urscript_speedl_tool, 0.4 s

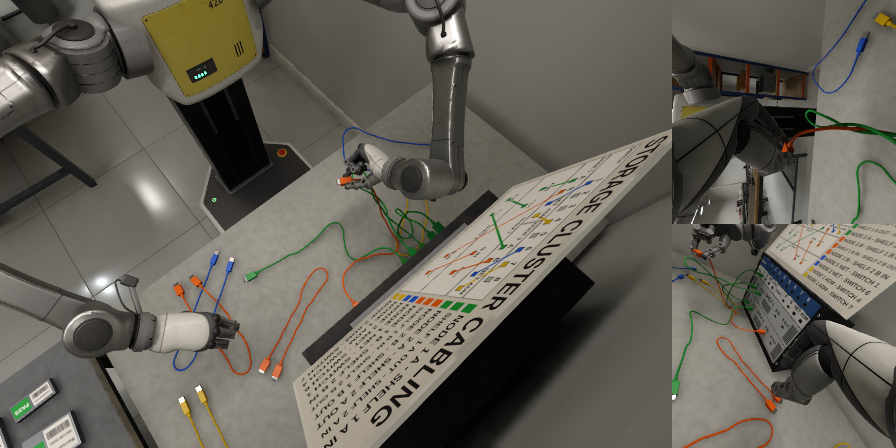R -236 748 75, 25 97 4, 97 -25 -5, 14, tips 15 29 134, 17 72 136, 7 47 80, -11 44 71. L 25 738 416, -65 76 -8, 13 0 -99, 3, tips 16 -37 134, 17 -64 136, 7 -49 68, -11 -47 60. Base. Camera 941, -1 93 38, 100 1 0

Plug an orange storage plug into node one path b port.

speedl(in_tool([0.001, 0.000, 0.000, 0.00, 0.00, 0.00]), a=5) # right
rq_move(221) # right
set_thumb([0.000, 0.000, 0.000]) # right
set_index([0.000, 0.000, 0.000]) # right
set_middle([0.000, 0.000, 0.000]) # right
set_ring([0.000, 0.000, 0.000]) # right
speedl(in_tool([-0.056, 0.023, -0.116, -0.88, -0.07, -0.99]), a=5) # left
rq_move(255) # left
set_thumb([0.000, 0.000, 0.000]) # left
set_index([0.000, 0.000, 0.000]) # left
set_middle([0.000, 0.000, 0.000]) # left
set_ring([0.000, 0.000, 0.000]) # left
set_base([0.000, 0.000, 0.000])
